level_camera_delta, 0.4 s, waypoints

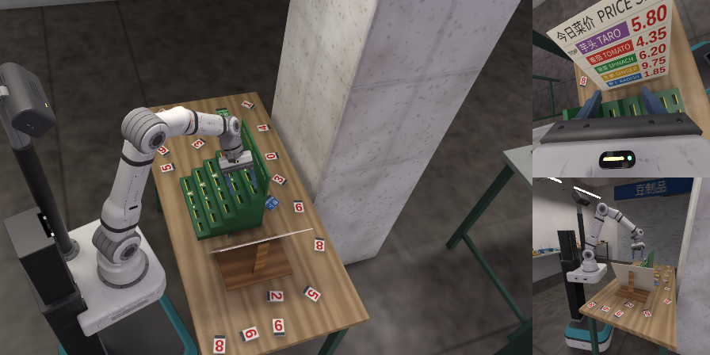R 65 1291 1021, 32 83 -46, -95 25 -20, 72. Base. Camera 1572, 9 77 64, 99 -11 0

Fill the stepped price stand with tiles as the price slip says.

R570500450521570519500 B500500500
